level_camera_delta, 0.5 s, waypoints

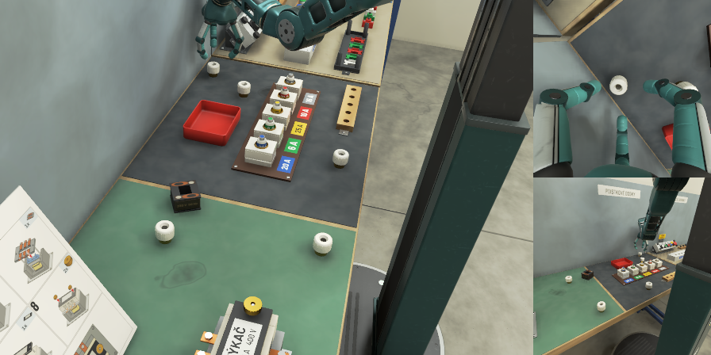R -90 666 1396, -5 100 1, 28 2 -96, 71, tips 0 -44 152, 38 22 152, -38 22 152. Base. Camera 749, 5 62 78, 100 -8 0

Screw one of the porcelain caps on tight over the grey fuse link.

R492531504500500502501t500499500i500500500m500500500 B500500500
